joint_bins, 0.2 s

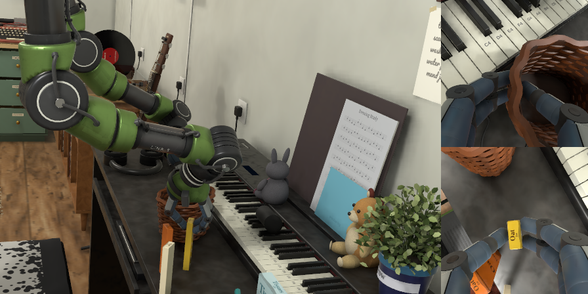R joints -6 -2 80 37 -101 21, 415 -56 59, 22 35 -91, 91 -42 6, 11, tips 0 -14 145, 12 14 147, -12 14 147. L joints 15 12 52 51 -96 7, 510 181 38, 39 -52 -76, -70 -71 12, 4, tips 0 12 145, 12 -9 147, -12 -9 147. Torso joints 816. Camera 36 -1193 603, 34 90 -29, 94 -33 10

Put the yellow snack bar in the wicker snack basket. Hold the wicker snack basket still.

128 128 128 128 128 128 0 128 130 127 128 125 127 128 126 127 128 128 128 128 128 128 0 128 126 129 128 129 128 128 129 128 128
